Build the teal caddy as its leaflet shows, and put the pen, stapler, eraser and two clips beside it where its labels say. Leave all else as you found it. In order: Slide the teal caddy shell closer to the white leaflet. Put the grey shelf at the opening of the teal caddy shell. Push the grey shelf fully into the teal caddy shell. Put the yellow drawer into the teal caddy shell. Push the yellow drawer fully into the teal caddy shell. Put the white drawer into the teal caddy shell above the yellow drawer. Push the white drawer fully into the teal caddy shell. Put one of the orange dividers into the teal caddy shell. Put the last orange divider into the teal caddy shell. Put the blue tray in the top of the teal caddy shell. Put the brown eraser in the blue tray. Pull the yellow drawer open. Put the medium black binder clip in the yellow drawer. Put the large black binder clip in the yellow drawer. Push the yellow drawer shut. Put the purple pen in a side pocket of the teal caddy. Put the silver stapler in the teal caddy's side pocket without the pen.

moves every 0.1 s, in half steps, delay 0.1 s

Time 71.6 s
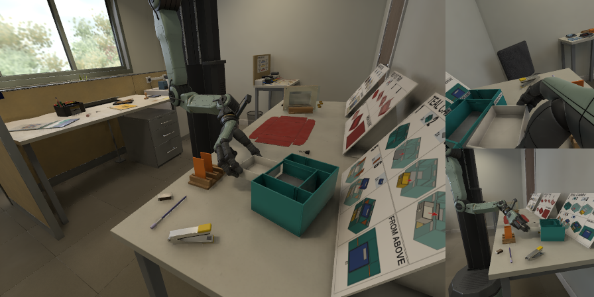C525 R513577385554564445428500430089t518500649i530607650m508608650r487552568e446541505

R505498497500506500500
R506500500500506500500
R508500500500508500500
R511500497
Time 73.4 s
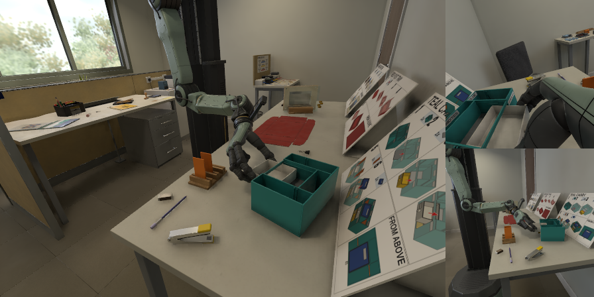C525 R523578377550564441424500435089t519499649i530607650m508608650r487552568e457539494

R511500488
hold
hold
Rt500524501m500489499
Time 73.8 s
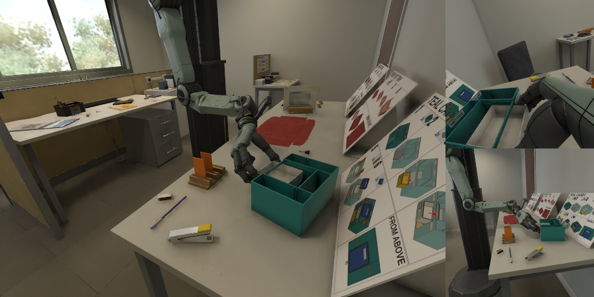C525 R525578375550564441424500435089t519499649i530607650m508608650r487552568e459539492

Rt500518501i500490500m500492499
Rt500506501i500497500m500497500
Rt501500500i500501500m500501500
Rt500499500
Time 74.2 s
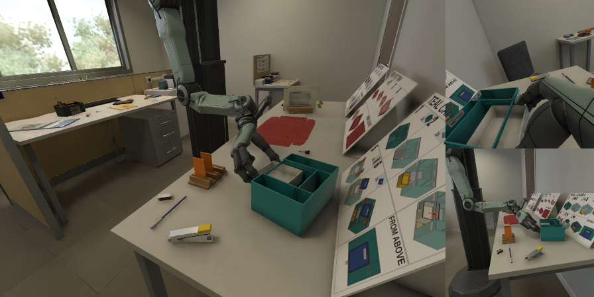C525 R525578375550564441424500435091t519498649i531608650m508609650r487552568e458539493

Ri500501500m500501500
Rt500499500i500501500m500501500
Rt500498500i500503500m500503500
Rt500494500i500507500m500507500r500498503
Ri500508500m500508500r500497507
Rr500497508
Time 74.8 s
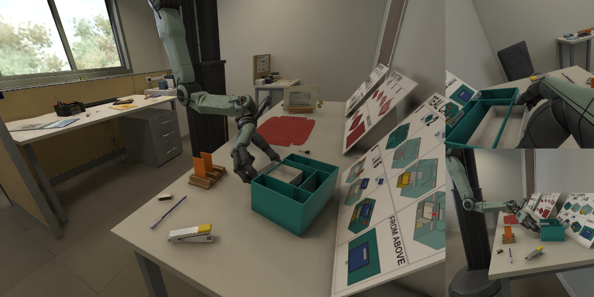C525 R525578375550564441424500435103t519492649i531615650m508615650r487551570e458539493

Rt501500500r500499507
Rt500502500r500500505
Rt500502500r500500503
Rt500502500
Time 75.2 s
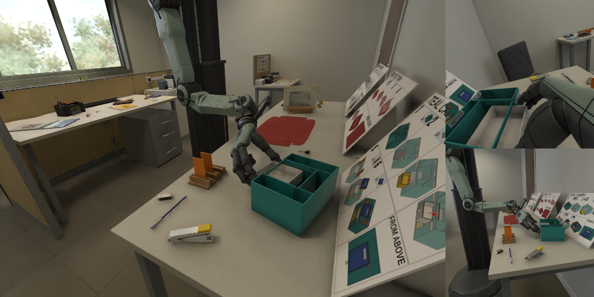C525 R525578375550564441424500435107t519492649i531618650m508619650r487549579e458539493

R498500501
R484500516
R471500532
R478500538500494498500
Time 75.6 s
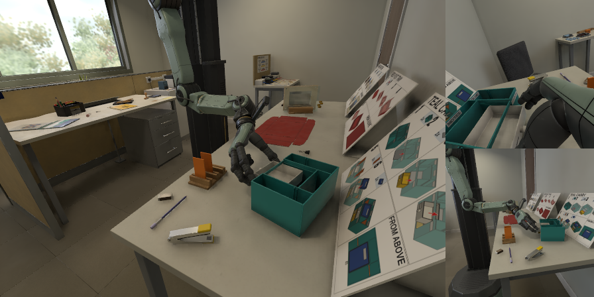C525 R521578380550564442424500434105t519494649i531618650m508619650r487549579e455540496

R492502539500488498500
R507504537500484500500
R519504532500482500500
R527504509500486498500
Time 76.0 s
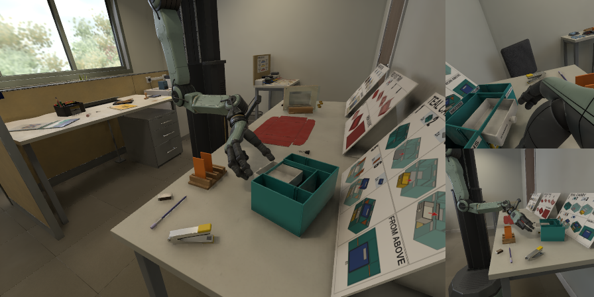C525 R523578387556564448432500427105t519494649i531618650m508619650r487549579e449541502

R526502488
R524500477
R522500477
R519498482
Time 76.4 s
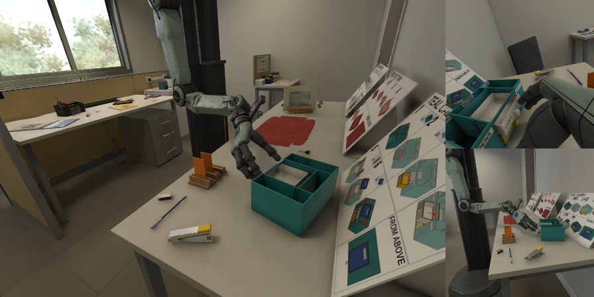C525 R529579383558564449434501425105t519494649i531618650m508619650r487549579e453540498

R514498487
R506500493
hold
hold
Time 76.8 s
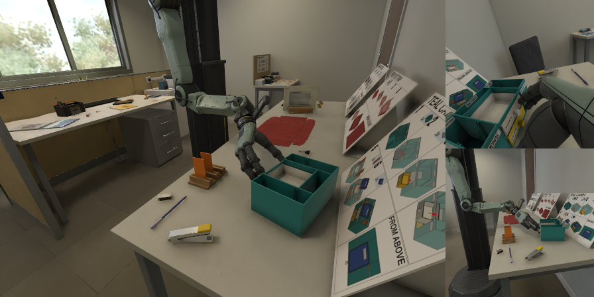C525 R530579381558564449434501425105t519494649i530618650m508619650r487549579e455540496

R486498515500498502500t500503500i500496500m500496500
R469492532t500507500i500493500m500493500
R465470534501500502500t500510500i500490500m500490500
R466442529501500504500t500510500i500490500m500490500
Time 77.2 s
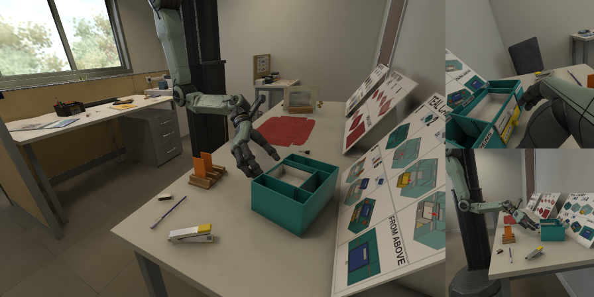C525 R525575387557565450434500425090t520501649i530611650m508612650r487549579e450541501

R455426524505500514500t500510500i500490500m500490500
R439422522511502523500t500511500i500490500m500490500
R423426520517502531500t500510500i500490500m500489500
R410436521520498536500t500510500i500489500m500489500
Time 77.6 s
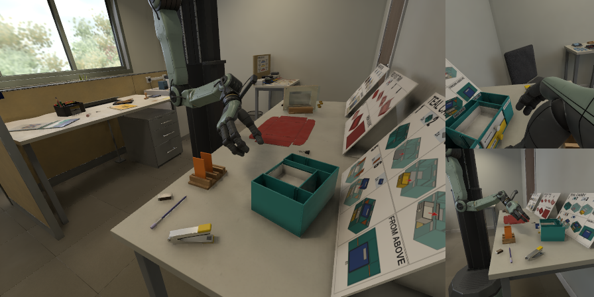C525 R512560392546576454434495425064t520514649i530597650m508598650r487549579e447541505

R400454520525494539500t500510500i500489500m500489500
R396474521529492540500t500509500i500489500m500489500
R401498518531488534500t500509500i500490500m500490500
R409518517530486530500t500509500i500495500m500495500
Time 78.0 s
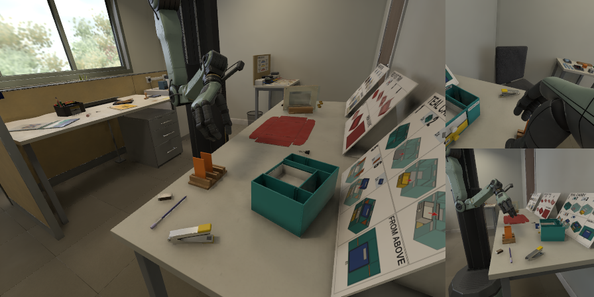C525 R489554398525593474440494420038t519526649i530583650m508584650r487549579e446541504

R424528514525486525500t500503500i500497500m500496500
R439530512518488517500t500504500
R454526509514490512500t500504499i500496499m500497499
R468520506510494509500t500501500i501500500m500499500
